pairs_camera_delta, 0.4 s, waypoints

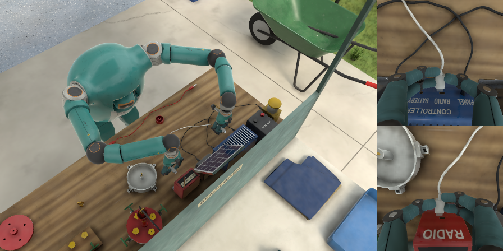R -77 203 1543, -3 57 82, 67 -60 44, 9, tips 0 -15 129, 12 9 130, -12 13 131. L 163 19 1683, -7 57 82, 74 -52 42, 8, tips 0 15 129, 12 -8 130, -12 -13 131. Base. Camera 1459, 5 -56 -83

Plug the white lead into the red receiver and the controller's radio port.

R: position x=+11 y=+7 z=+17 rotation rx=+0.0 ry=+0.2 rz=-0.1 grip=-9 thumb thumb_x=+0 thumb_y=+13 thumb_z=-8 index index_x=+0 index_y=-9 index_z=-5 middle middle_x=+0 middle_y=-13 middle_z=-7 | L: position x=+5 y=+11 z=+13 rotation rx=-0.2 ry=+0.0 rz=-0.1 grip=-8 thumb thumb_x=+0 thumb_y=-17 thumb_z=-11 index index_x=+0 index_y=+13 index_z=-8 middle middle_x=+0 middle_y=+16 middle_z=-8
